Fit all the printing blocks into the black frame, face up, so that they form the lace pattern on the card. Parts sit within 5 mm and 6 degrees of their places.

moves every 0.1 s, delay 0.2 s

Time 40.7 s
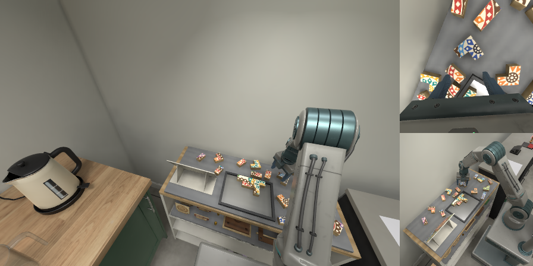C539 R609665366502599510538509408071e565546309

R558500519507450490500
R553503518507454489500
R545507516506460490500
R531512510504473493500
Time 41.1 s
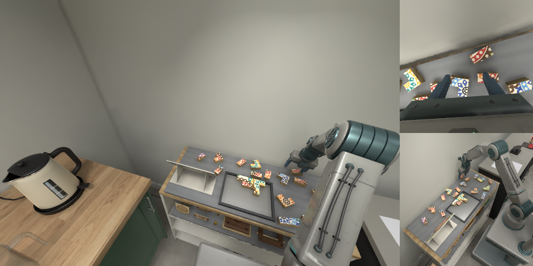C539 R634665375502598521591507459071e587554306

R516514505502486496500
R504510503501495498500
hold
hold
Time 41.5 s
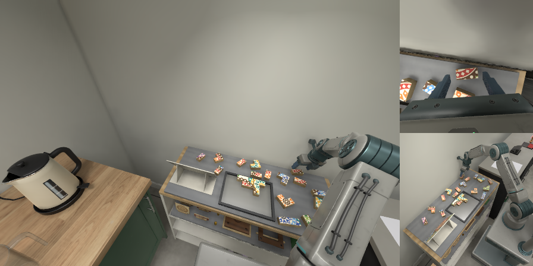C539 R645670378502596527600500492071e600563304

hold
hold
R501508500
R501516500
R501518500
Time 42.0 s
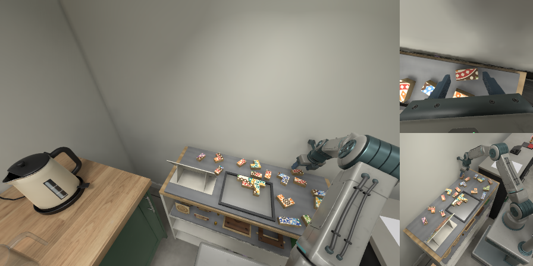C539 R645670378502596527600500492071e600564304

R500514500
hold
R500502500
hold
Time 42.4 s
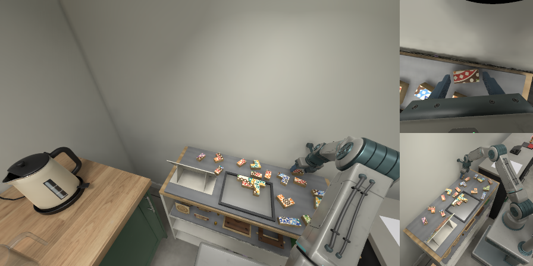C539 R646677378502596527600500492071e602568306

hold
R500500500500500500460
R500500500500500500460
R500500500500500500460
R500500500500500500490
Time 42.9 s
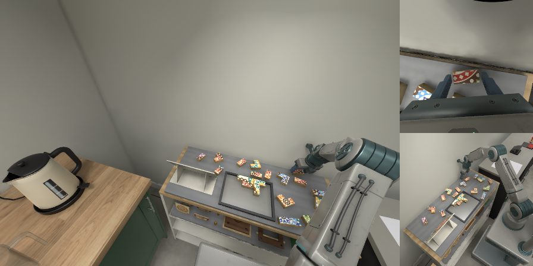C539 R646677378503596527600500492059e602568306

R500494499500500500490
R500483499500500500490
R495468499500496499500
R487456498498489498500
R473457495495478495500
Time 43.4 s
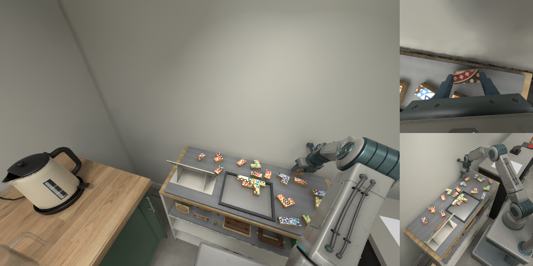C539 R646674378502596527600500492058e601566305

R458470493493465493500
R447485491491456492500
R444495490491452493500
R444499490491451495500
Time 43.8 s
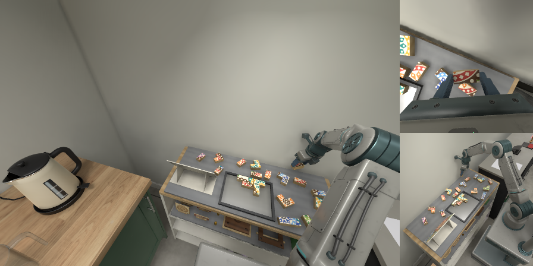C539 R635658377501598522597493524058e594555300

R444500490491451497500
R444500490492450498500
R443501490492450500500
R444500489492451501500
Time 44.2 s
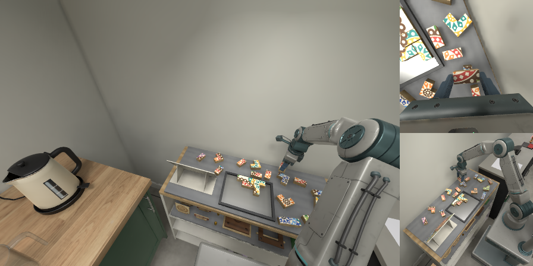C539 R611657373498600508556494582058e587549299

R444500490493451503500
R444499490493451505500
R444500490493451507500
R444501490494451509500
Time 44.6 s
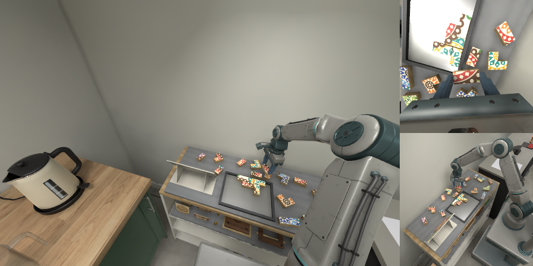C539 R587657369496600495486505599058e584547300

R444502490494452510500
R451508491495457510500
R460518493496466509500
R474524495497478507500
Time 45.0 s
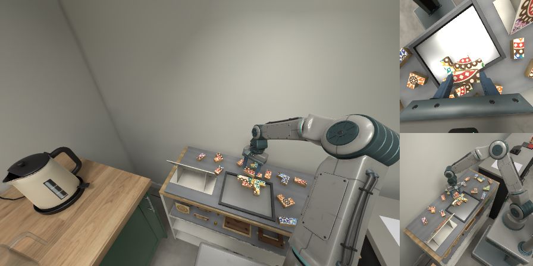C539 R563657365493598481424507564058e582550305

R487523498499489504500
R496515500
R499507500
R500501499500500500500
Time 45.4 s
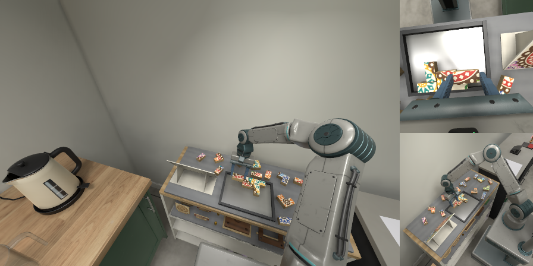C539 R551666363492596473405501533058e583558312

hold
hold
hold
R500504501
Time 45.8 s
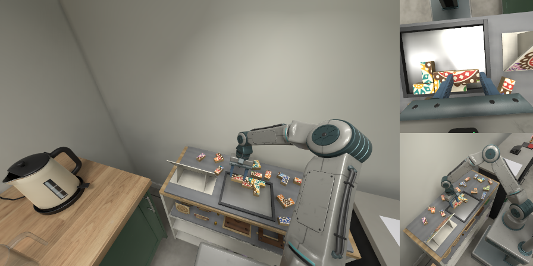C539 R551668363491596474405500532058e583559313

R500507501
R500509500
R500508500
R502508500
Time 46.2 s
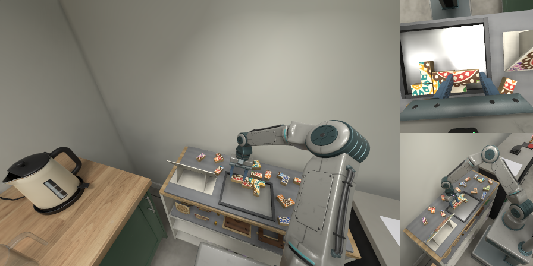C539 R551670363491596473405500532058e583560314

R503509501
R502509501
R501508500
R500504500
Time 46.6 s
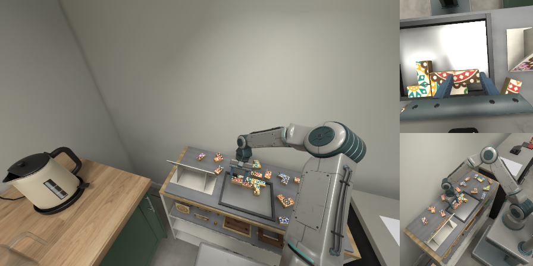C539 R551674363491596474405500532058e584562315

R500501500
hold
hold
R500500500500500500510
R500500500500500500508
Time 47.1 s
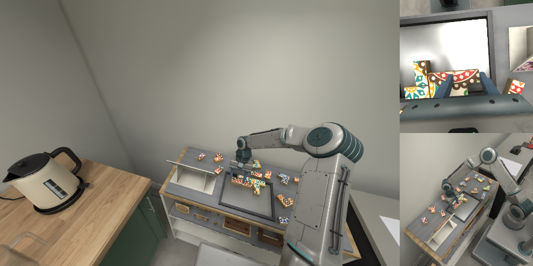C539 R551675363491596474405500532058e584563316

hold
hold
R500494500
R501485500500501499500
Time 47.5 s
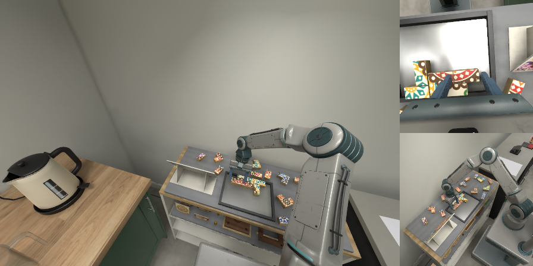C539 R551675363491596474405500532066e584563316

R508479507501509497475
R520479517503523493500
R531485527505535490500
R536493532506541489500
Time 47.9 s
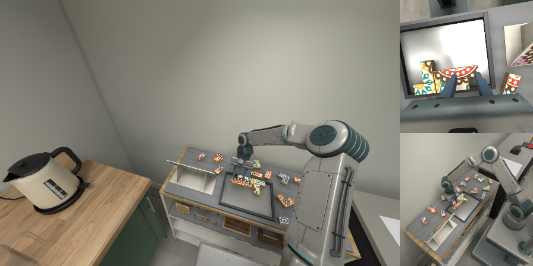C539 R554669365492597476409503541041e583560314

R539498534507543490500
R539500535508544492500
R537502532508542493500
R532505528507537495500
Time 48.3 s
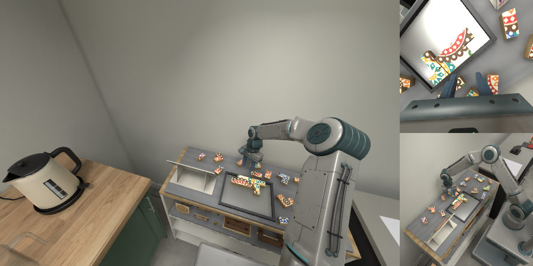C539 R570666378496599488449508586041e580557313

R524509522506528497500
R515511513504517498500
R507510506502508499500
R502505502501503499500
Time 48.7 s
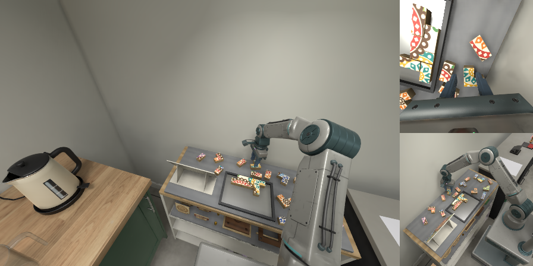C539 R582668389500600499496501600041e579560316

hold
hold
hold
R500508500
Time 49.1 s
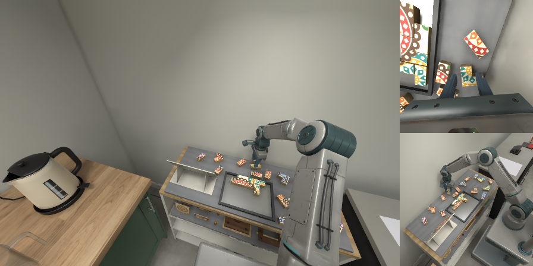C539 R583670390501600500501500600041e579562317

R500516500
R500518500
R500515500
R500508500
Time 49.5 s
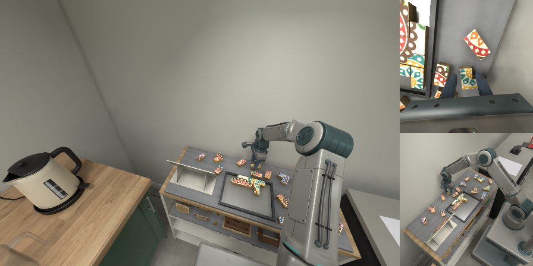C539 R583675390501600500501500600041e580563318

R500503500
hold
hold
R500500500500500500460
hold
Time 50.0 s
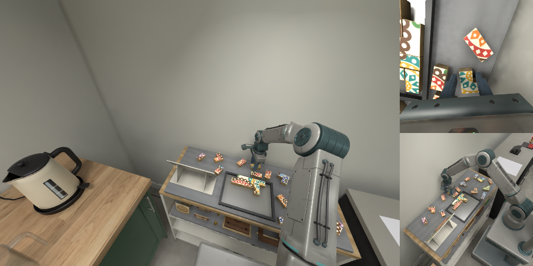C539 R583678390501600500500500600041e580566320

hold
hold
R500498500
R500489500
R500477498
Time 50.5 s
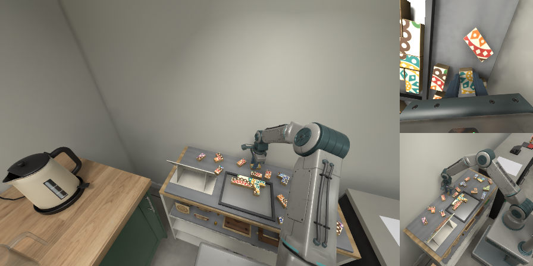C539 R583678390501600500501500600028e580566320

R500465489500502500500
R501461478499505500500
R502471463500509500500
R502486450500512500500
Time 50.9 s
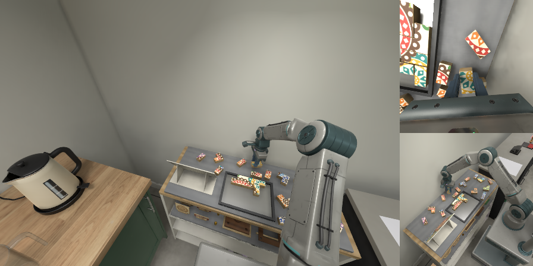C539 R583669388501600500502500600028e579560316

R502496443499514500500
R502501443499513501500
R503507450499512501500
R502512460500510500500
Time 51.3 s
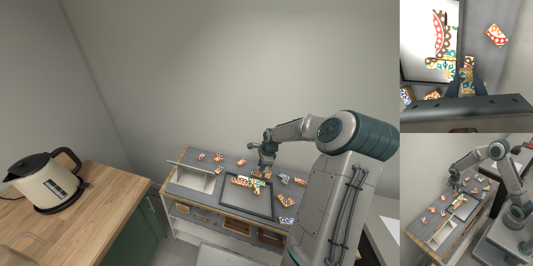C539 R583661369501600500518500598028e577545302

R501515476500506500500
R501515488
R501510496
hold
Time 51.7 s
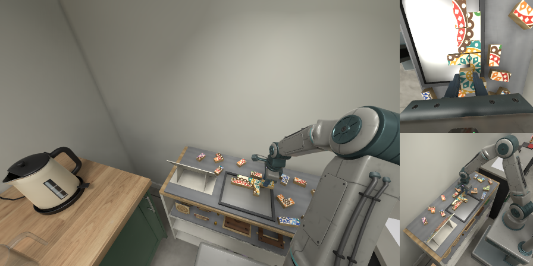C539 R584665352500600500532500595028e576540295

hold
hold
R500503501
R500506500500500499500
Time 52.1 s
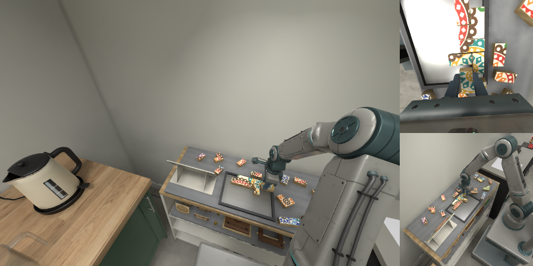C539 R584668351500600500532500595028e576541296

R500508500
R499508500
R499507501
R498506501
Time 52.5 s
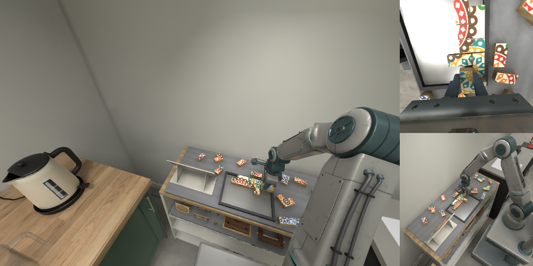C539 R584670351501600500532500595028e576542298

R498506501
R499506500
R501506501
R502506501
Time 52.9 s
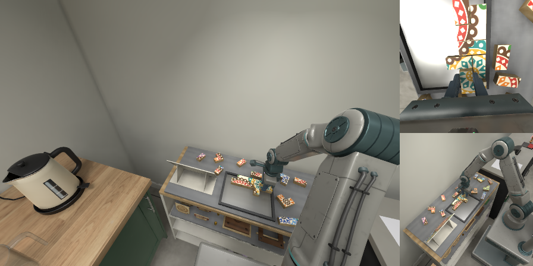C539 R583673351501600500532500595028e576543300

hold
hold
hold
R500500500
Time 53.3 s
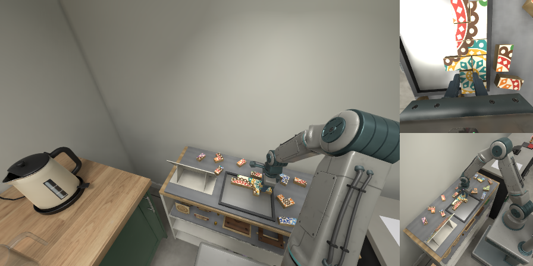C539 R584676352501600500532500595028e577545301

R500500500500500500510
R500500500500500500508
hold
hold
R500498500
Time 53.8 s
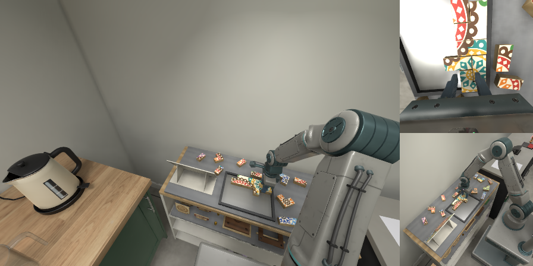C539 R584675352501600500532500595036e577545301

R501488502
R504477506500502500535
R515478522500507500500
R527486538500511501500
R532496545499513501500
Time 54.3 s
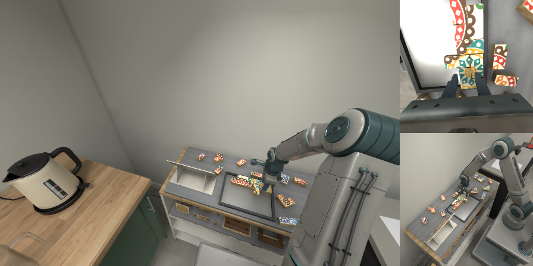C539 R584671353501600500533500594041e577542299

R530502541500512500500
R520507529500509500500
R512510517500506500500
R506507508
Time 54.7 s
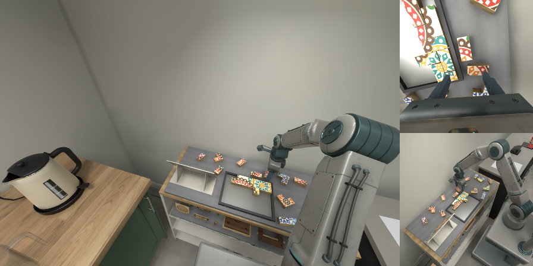C539 R596667369500600499548501588071e581550305

hold
hold
hold
R500508500
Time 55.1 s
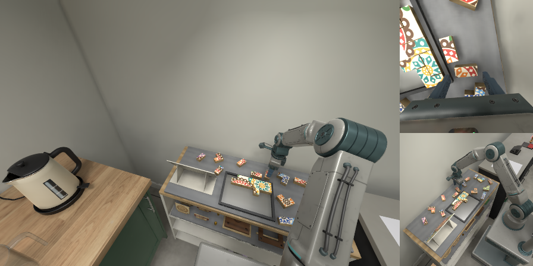C539 R600670374500600499553501585071e583555309

R499516500
R500519500
R500515499
R500508499
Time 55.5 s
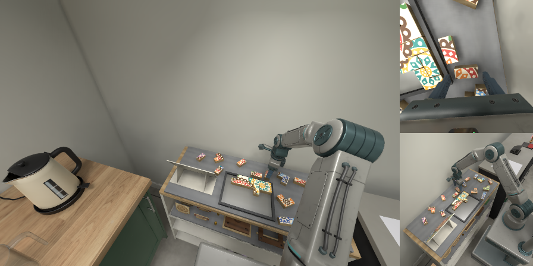C539 R600673374500600499553501585071e584556310

hold
R500500500
hold
R500500500500500500460
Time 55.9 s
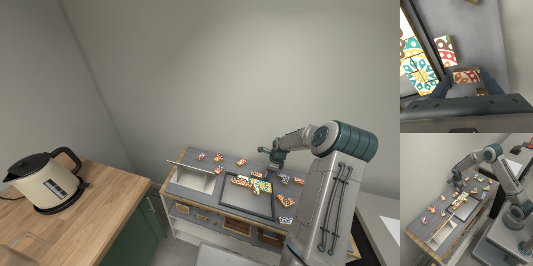C539 R600678374500600499553500585071e584558312

R500500500500500500460
R500500500500500500460
R500500500500500500490
R500498500500500500490
R500487500500500500490
R498475499501502500500
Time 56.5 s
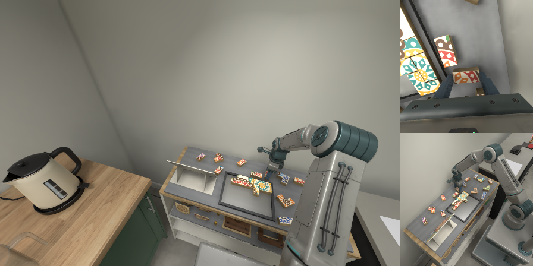C539 R600678374500600499553501585058e584558312

R489463492501512500500
R476460484500525500500
R462472476499538500500
R453489471499547500500
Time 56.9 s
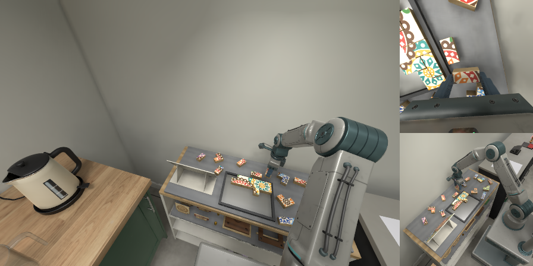C539 R598668373500600500559500581058e581552307

R450499468499552500500
R451501468500552500500
R455505470500548500500
R462511475500541501500
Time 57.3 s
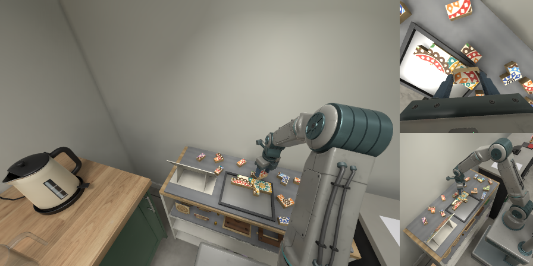C539 R580661361501600500596499529058e565540301

R476516484500527501500
R488516492500513500500
R496511497
R499504500500501500500
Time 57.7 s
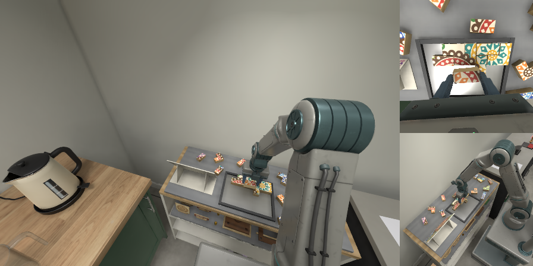C539 R564665351501600500596500472058e553536299

hold
hold
R500503500
R500507500
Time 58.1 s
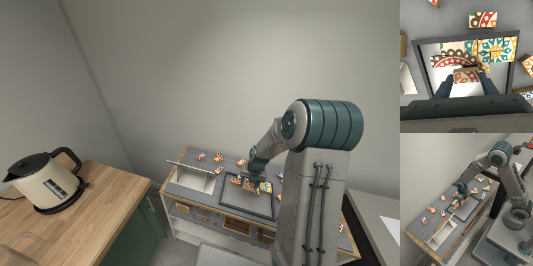C539 R563668351501600500595499468058e552537301

R500508500
R501508500
R502508500
R502509500
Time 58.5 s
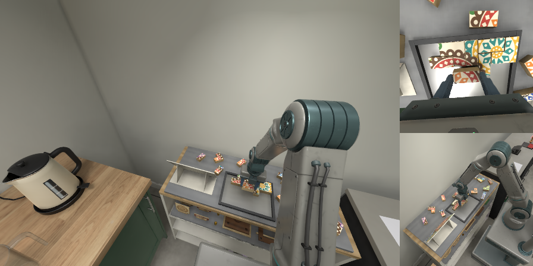C539 R563670351501600500595499468058e552538302

R501510501
R501509500
R500505500
hold
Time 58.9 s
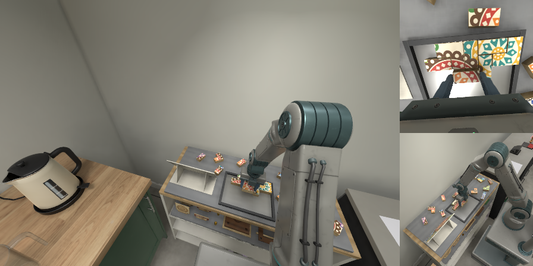C539 R563674351501600500595499468058e553540305

R500500500
hold
hold
hold
R500500500500500500510
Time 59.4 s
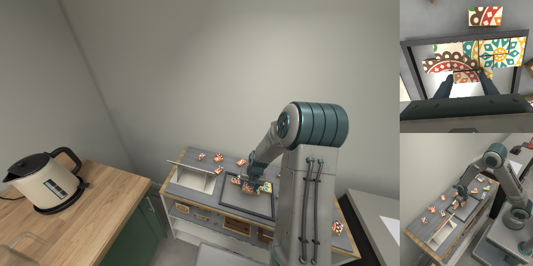C539 R563675351501600500595499468058e553541306

R500500500500500500508
hold
hold
R500494500
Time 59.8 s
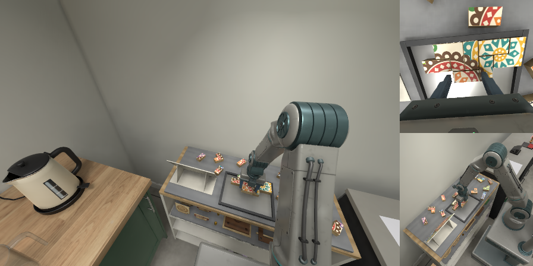C539 R563675351501600500595499468066e553541306

R501483499
R512476495500495500505
R531478488500488500500
R546485483500482500500
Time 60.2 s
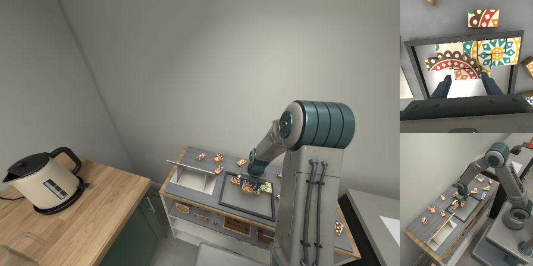C539 R564671351501600500595499469066e553539304

R554493480499479500500
R555499479499478500500
R556500479500478500500
R553501479500479500500
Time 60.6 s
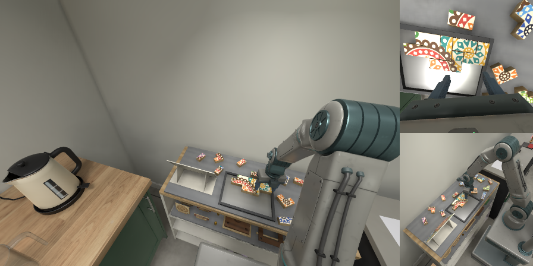C539 R583666343501600500600499495071e563535295

R548504481500481500500
R536508487500485500500
R523511492500491500500
R510510496500496499500
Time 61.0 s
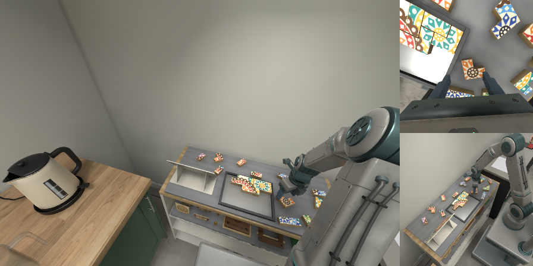C539 R605667334500600500597500524071e577537290

R503506499
hold
hold
hold
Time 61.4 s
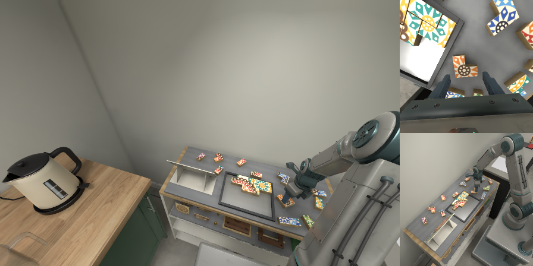C539 R609670333501600500595499530071e582539290

R500509500
R500518499
R500520500500500501500
R500515500
R500508500
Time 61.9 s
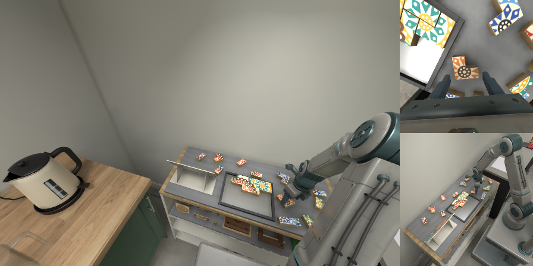C539 R609674333501600500595499530071e583541292

R500503500
hold
hold
R500500500500500500460
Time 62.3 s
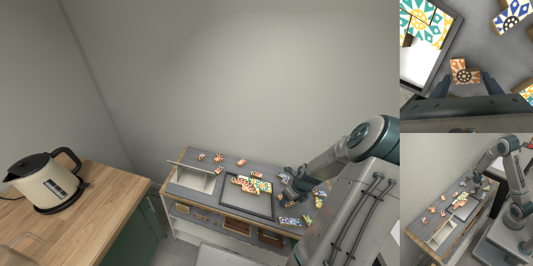C539 R609678333500600500595500530071e585544294

R500500500500500500460
R500500500500500500460
R500500500500500500490
R500498500500500500490
R500487500500500500490
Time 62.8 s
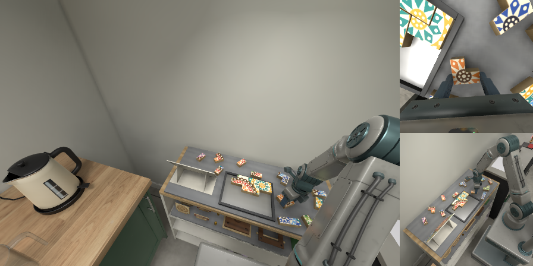C539 R609678333500600500595500530059e585544294

R498475500
R488463502500504500500
R474459505500509500500
R457471509500514500500
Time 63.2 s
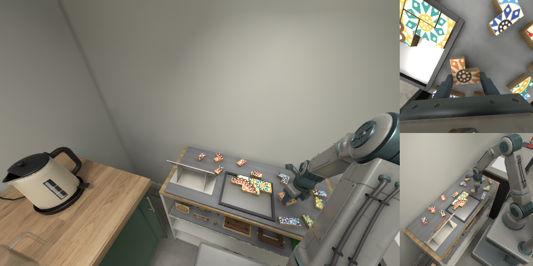C539 R608671333500600500596500529059e583541291

R445487512500517500500
R440498514499519500500
R439500514500520500500
R439500514500520501500
